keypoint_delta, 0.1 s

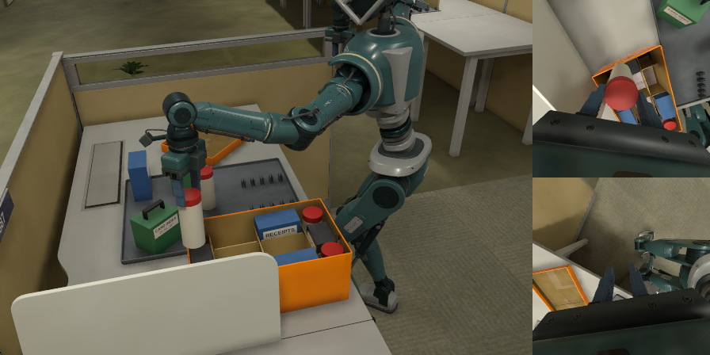R 261 630 1852, 0 100 1, 87 1 -49, 26. L -204 617 920, -3 100 -3, 42 4 91, 54. Base. Camera 949, -2 53 85, 100 4 0

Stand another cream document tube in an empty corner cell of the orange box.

R500500500500500500500500500 L500500501498499494502500503 B499501520
